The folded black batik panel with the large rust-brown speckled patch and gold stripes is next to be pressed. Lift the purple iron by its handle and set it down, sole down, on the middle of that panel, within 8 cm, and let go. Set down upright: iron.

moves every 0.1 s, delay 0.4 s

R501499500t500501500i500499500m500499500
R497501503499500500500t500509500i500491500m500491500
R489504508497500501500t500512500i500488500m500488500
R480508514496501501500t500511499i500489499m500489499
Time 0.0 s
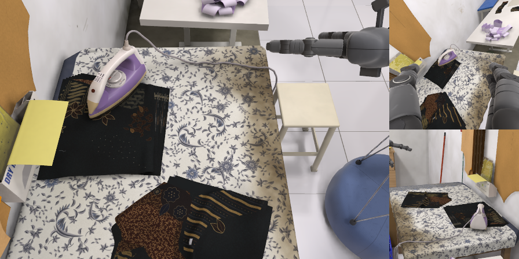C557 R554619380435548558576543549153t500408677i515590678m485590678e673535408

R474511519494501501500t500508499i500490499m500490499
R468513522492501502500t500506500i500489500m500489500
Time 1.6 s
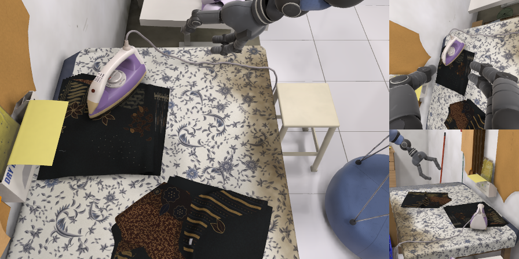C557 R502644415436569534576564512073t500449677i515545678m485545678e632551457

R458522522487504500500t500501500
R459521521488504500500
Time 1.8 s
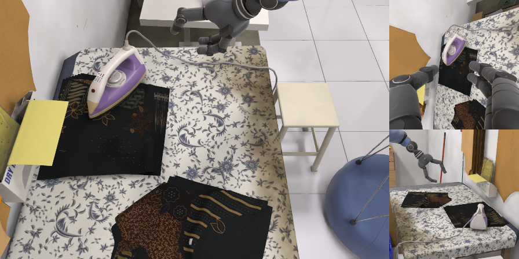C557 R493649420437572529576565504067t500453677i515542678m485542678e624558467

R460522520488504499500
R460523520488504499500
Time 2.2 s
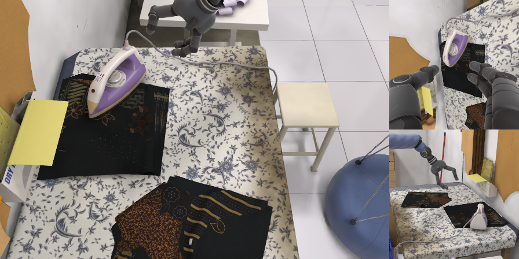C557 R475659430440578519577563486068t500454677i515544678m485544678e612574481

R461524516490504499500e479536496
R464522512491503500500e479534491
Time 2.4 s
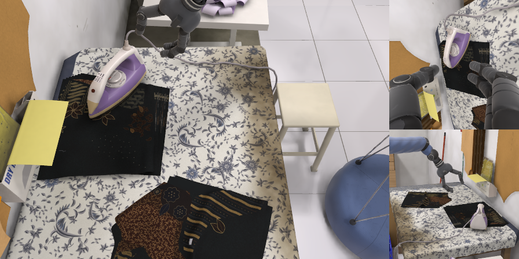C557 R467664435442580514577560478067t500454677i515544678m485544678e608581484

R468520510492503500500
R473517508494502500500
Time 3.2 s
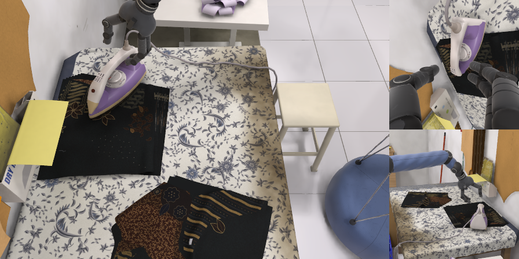C557 R439684446446584499577549459067t500454677i515544678m485544678e592607480

hold
hold
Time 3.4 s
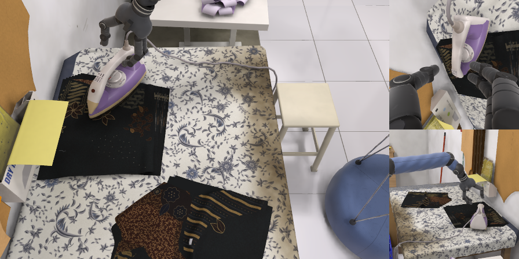C557 R436686447446584499576549458067t500454677i515544678m485544678e590610478

hold
hold
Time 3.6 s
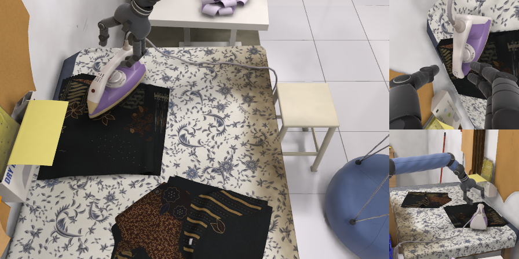C557 R435686447446584499576549458067t500454677i515544678m485544678e590611477

R502497498
R503497498
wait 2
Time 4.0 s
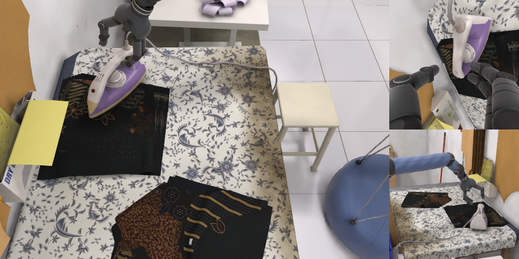C557 R435686447445584499576549458067t500454677i515544678m485544678e590611478

hold
R498505498500500499500t500505500i500495500m500495500
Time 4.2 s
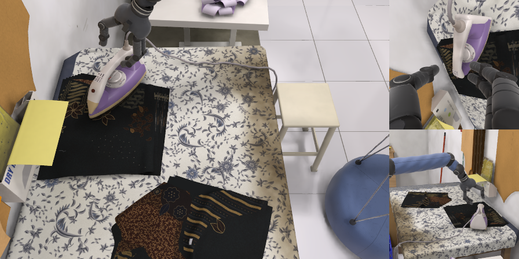C557 R436686447445584499576549458067t500454677i515544678m485544678e590611478

R495513497e488523486
R492521497500500498500t500505500i500495500m500495500e485531480
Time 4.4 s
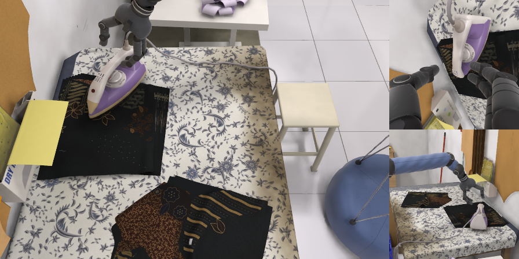C557 R436686447445584499576549458067t500454677i515544678m485544678e590611478

R490523498500501497500t500505500i500495500m500495500
R490523497500501497500t500505500i500495500m500495500
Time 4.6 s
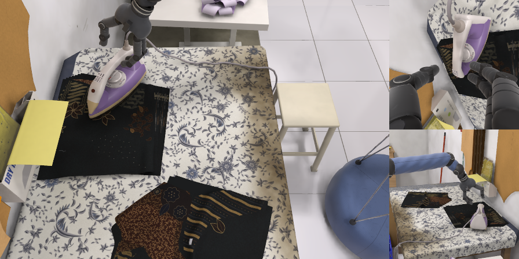C557 R436686447445584499576549458067t500454677i515544678m485544678e590611478

R490521497t500505500i500495500m500495500
R491517499t500506500i500495500m500495500
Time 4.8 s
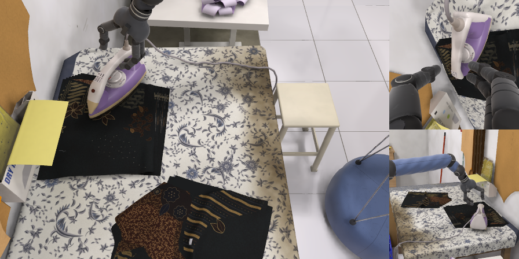C557 R434690446447584499577548458060t500458677i515540678m485540678e588614476

R493515499500500500500t500506500i500495500m500495500
R495510499t500506500i500495500m500495500
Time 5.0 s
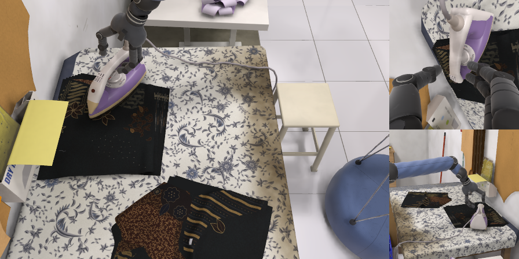C557 R432695446449586499578546457054t500461677i515537678m485538678e586620471

R497508499t500506500i500495500m500495500
Rt500506500i500495500m500495500
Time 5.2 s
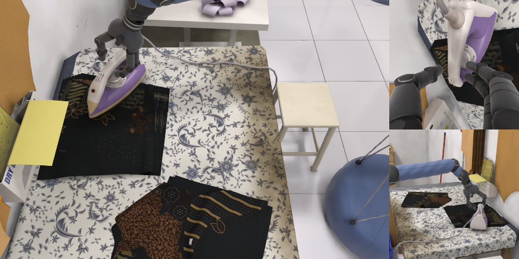C557 R429700446450587499578545457048t500464677i515535678m485535678e583625466

R502500500t500506500i500495500m500495500
Rt500506500i500495500m500495500
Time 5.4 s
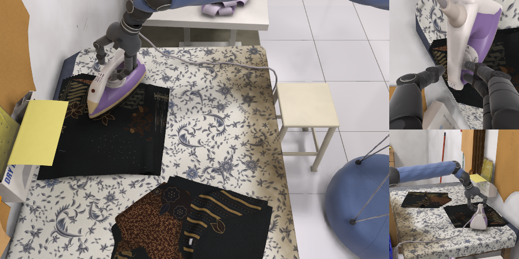C557 R428703446450587499579544457041t500468677i515531678m485531678e582629462

Rt500506500i500495500m500495500
Rt500500499i500495500m500500499
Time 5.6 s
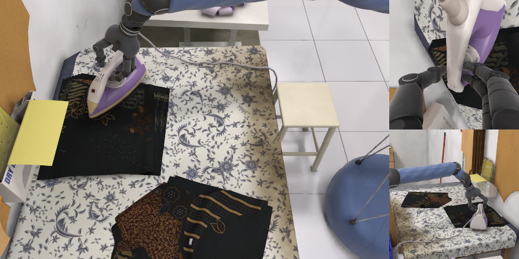C557 R426704446450587499578545457034t500472677i515528678m485528678e581631459

Ri500495500m500500499
Ri500495500
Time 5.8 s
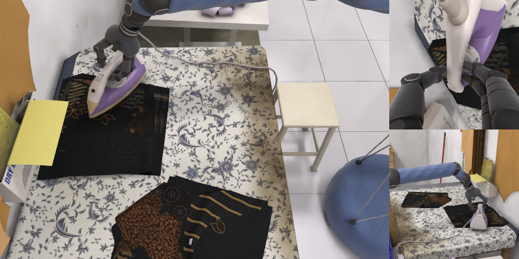C557 R426704446450587499578545457028t500475677i515525678m485526678e581631459

Ri500495500
Rt500503499i500498499m500498499
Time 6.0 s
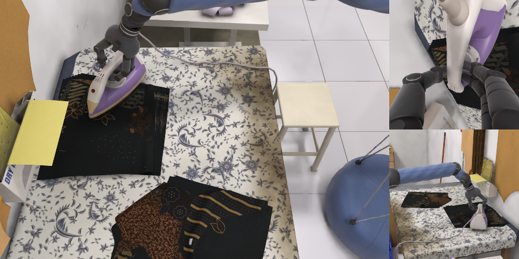C557 R426704446450587499578545457025t500477677i515523678m485526679e581632459

Rt500509497i500495497m500494498
Rt500514495i500491496m500490497
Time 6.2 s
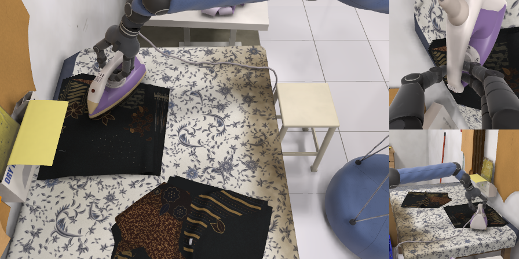C557 R426705446450587499578545457026t500475677i515520678m485526678e581632459

Rt500514495i500490496m500489497
R503498499
Rt500514495i500489496m500488497
R504497500
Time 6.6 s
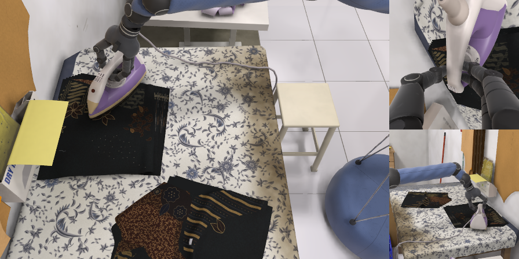C557 R426705446450587499578545457023t500476676i515518678m485526677e581632459

R505497500t500513495
Rm500487496
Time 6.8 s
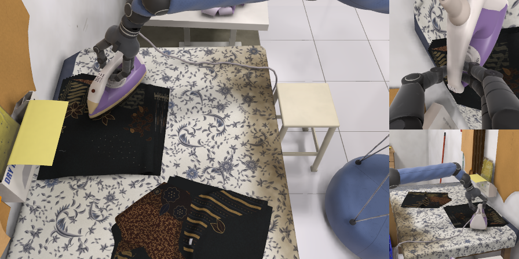C557 R426705446450586499578545457021t500478675i515518677m485525677e581632459

hold
hold
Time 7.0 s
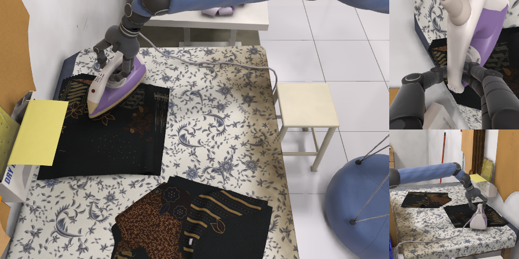C557 R426705446450586499578545457020t500479675i515517677m485525677e581632459

R503493499t500514495i500489496m500486496
R503489499i500488496
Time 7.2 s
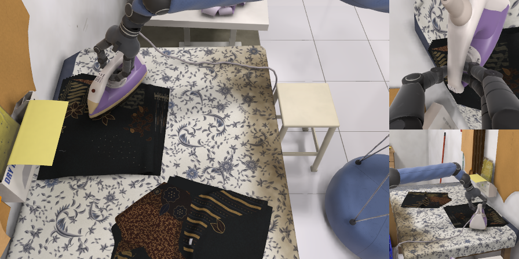C557 R427705446450586499578545457020t500479675i515517677m485525678e581631460

R504483499i500487495m500485495
R505477499
R506472498
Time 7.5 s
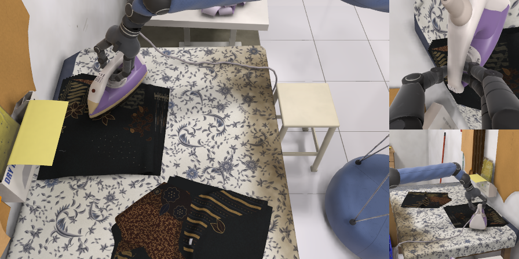C557 R427705446450586499578545457020t500479675i515517677m485525678e581631461

R507470496
R507474494
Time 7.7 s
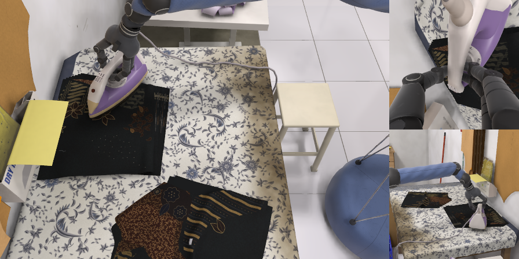C557 R426704446450586499578545457020t500480675i515518678m485526678e581631460

R507481493
R506489495
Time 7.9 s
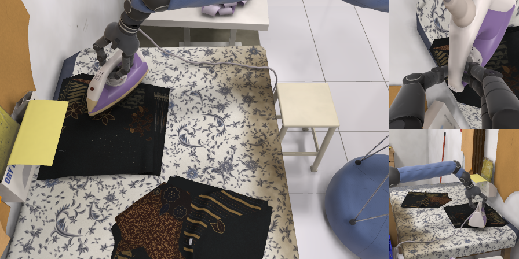C557 R427700446450586499578545457019t500480675i515517678m485526678e582629459

hold
hold
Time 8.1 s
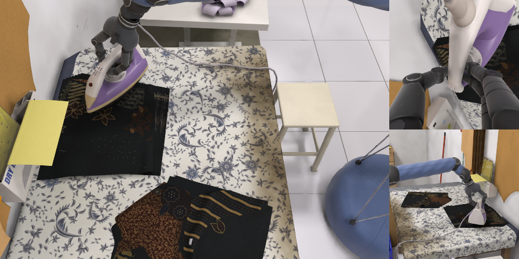C557 R427695445450586499578545457019t500480675i515518678m485526678e582626458

hold
hold
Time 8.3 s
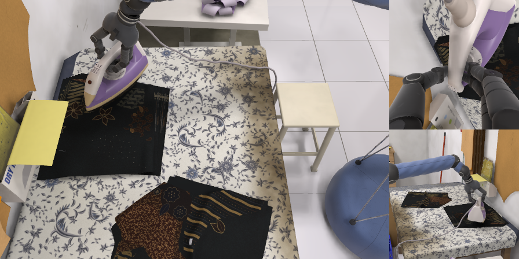C557 R428691444450586499578545457019t500480675i515517678m485526678e583625457

hold
R505496499
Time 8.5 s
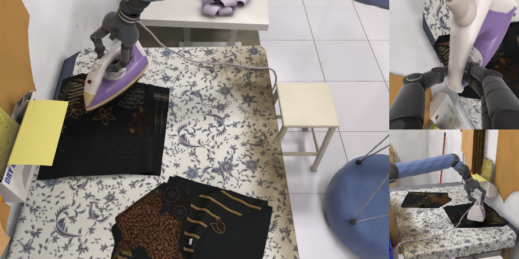C557 R428691443450586499578545457019t500480675i515518678m485526678e583624456

hold
R505497500
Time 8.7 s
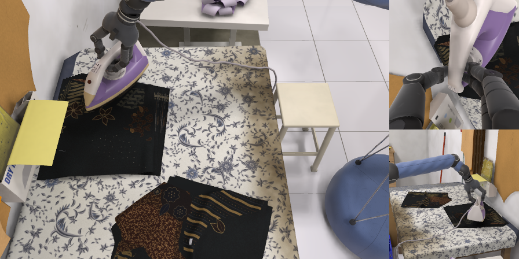C557 R428691443450586499578545457019t500480675i515517678m485526678e583624456

hold
hold
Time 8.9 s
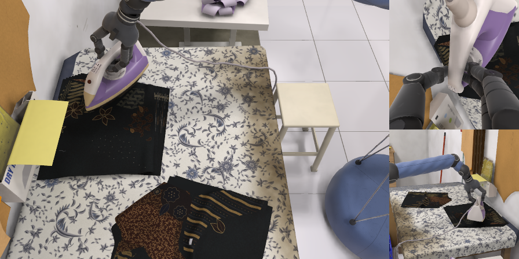C557 R428691443450586499578545457019t500481675i515517678m485526678e583624456

R507495494500499499500
R511493488t500511496
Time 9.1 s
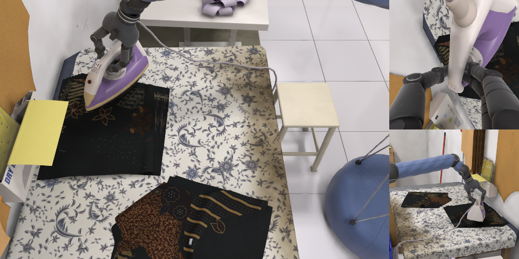C557 R428691443450586499578545457019t500481675i515517678m485526678e583624457

R514492481500499500500
R516492478500498500500
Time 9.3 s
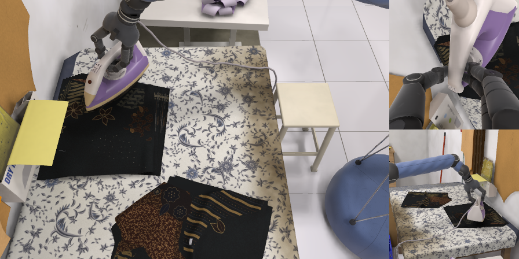C557 R428691443450586499578545457019t500481675i515517678m485526678e583624457

R518492474500497499500
R521492468500496498500t500510496i500488495
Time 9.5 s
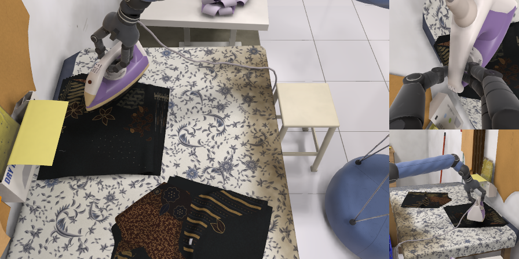C557 R428691443450587499579545457019t500481675i515517678m485526678e583623457

R524493461500496499500
R525492458500495499500
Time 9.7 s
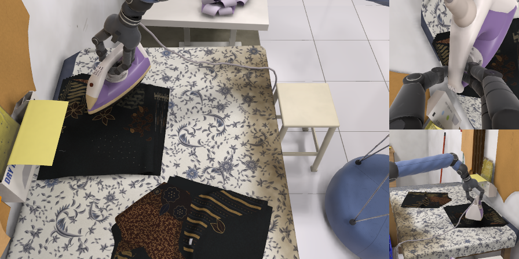C557 R430690439450586499579545458019t500480675i515517678m485526678e584621460

R527492455499494499500
R528493452499494498500e502493492
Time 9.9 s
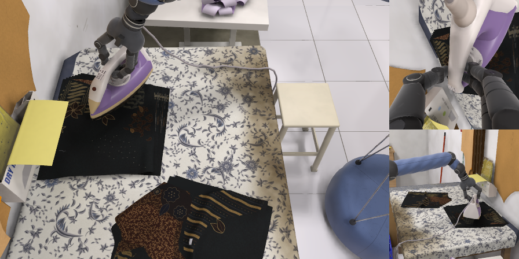C557 R433689434450586498580545460019t500480675i515517678m485526678e585618462

R529494451500493498500e503492490
R529494450500493499500e501494489
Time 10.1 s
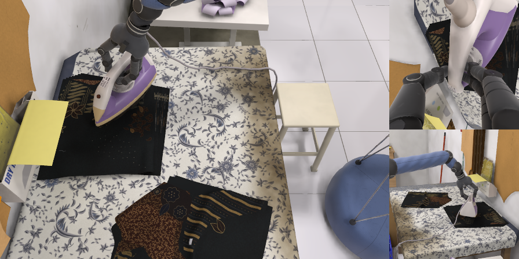C557 R438689426450587497581545462019t500480675i515517678m485526678e586615464

R529496451500493499500e501497490
R528496451499493499500e500497487
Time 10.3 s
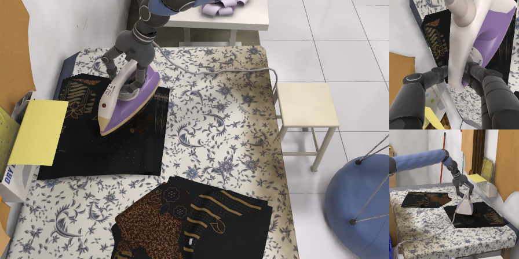C557 R443688416451587495582545465019t500480675i515517678m485526678e587612465

R528495451499493499500e500497485
R529495451500493499500e500498484
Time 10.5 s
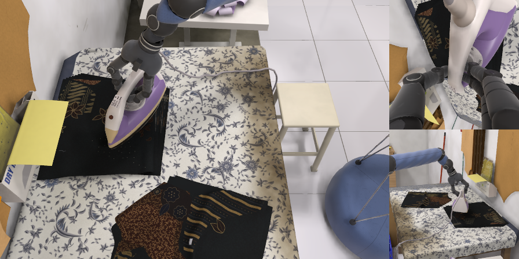C557 R448687406451587492584544469019t500480675i515517678m485525678e588609464

R529495451500493499500e500499483
R528496451499493499500e499500481
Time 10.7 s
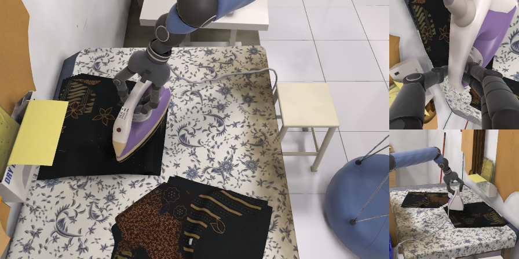C557 R454687396452587490586544474019t500480675i515517678m485525678e589608463

R528496451499493499500e500500481
R528496451500493500500e500500479
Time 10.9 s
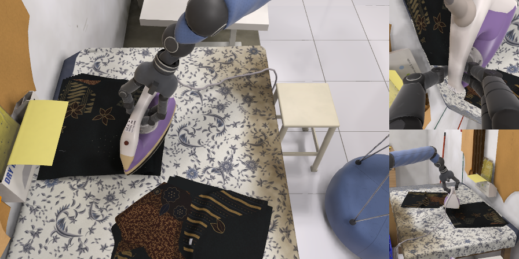C557 R459687386453587488587544478019t500480675i515517678m485525678e590606461

R529496451500493500500e499500477
R528496451500493500500e500501477
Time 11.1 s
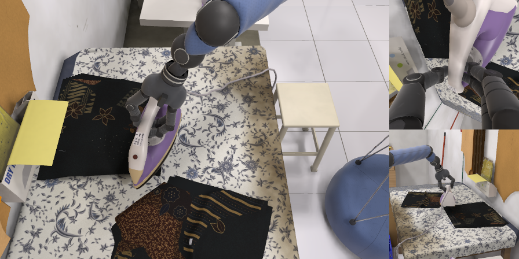C557 R465687375453587485588544482019t500480675i515517678m485525678e590605458

R528496451499493500500e500500475
R528497452499494499500e501501474
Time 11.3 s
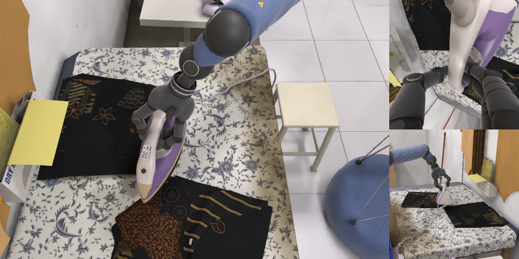C557 R470687365454587483589544486019t500480675i515517678m485525678e590604455

R527498454499494499500e500503474
R526501456500495500500e500505474
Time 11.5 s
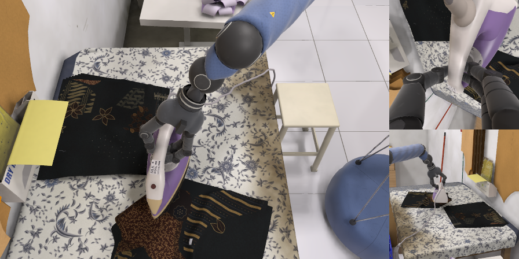C557 R476687355455587481589544491019t500480675i515517678m485525678e590603451

R523505460500495500500e499507475
R521509465500496500500e498509478
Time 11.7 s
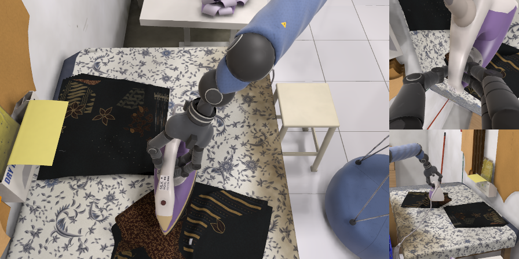C557 R481688344456587478589544495019t500480675i515517678m485525678e591603446

R517513472e497512481
R514517477500499500500e497514484
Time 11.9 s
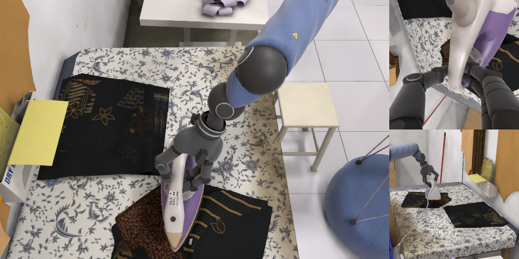C557 R486688334457587476590544499019t500480675i515517678m485525678e591602441

R510519484e496515488
R507519491e495515492
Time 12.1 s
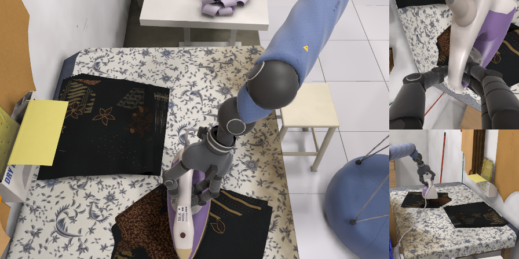C557 R491690325457587475590544502019t500480675i515517678m485525678e591603436

R504516496e495514496
R503515499e496512497
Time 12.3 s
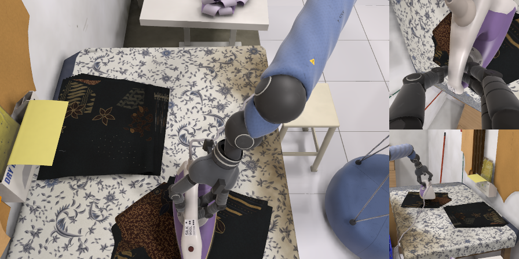C557 R494693319458587474589545503018t500480675i515517678m485525678e591605433

R502511500e496510498
R502506500e497508499
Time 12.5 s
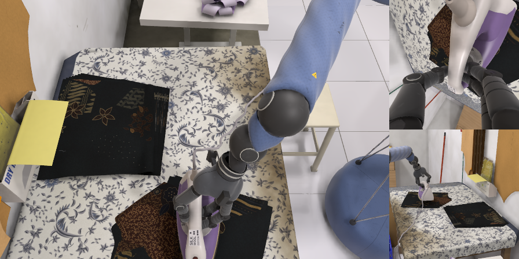C557 R496698315458587474589545504018t500480675i515517678m485525678e590607430

R502501500t500508498i500489496e498506498
Re499505498
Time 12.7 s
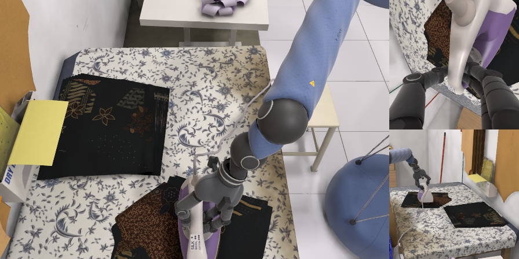C557 R497702314458587474589545504018t500480675i515517678m485524678e589610430

Rt500509498i500490497m500485495
Rt500509497i500490497
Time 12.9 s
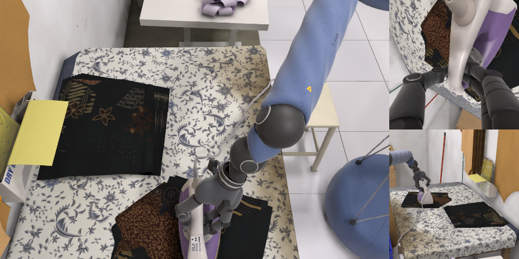C557 R497706314458587474589545504017t500481675i515517677m485524678e589612430

hold
hold
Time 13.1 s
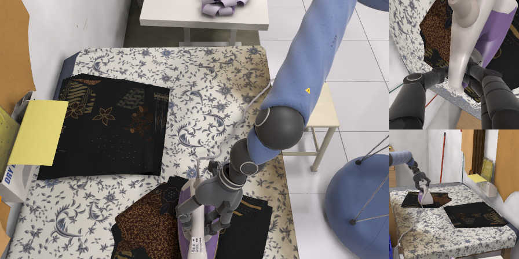C557 R497707314458587474589545504013t500483675i515514677m485522677e588612430

R500496500
R499496500i500493497
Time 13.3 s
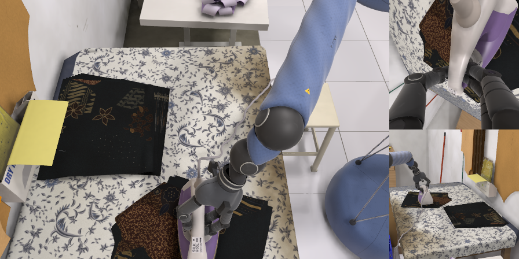C557 R497707314458587474589545504012t500483675i515513676m485521677e588612430

hold
R501495500
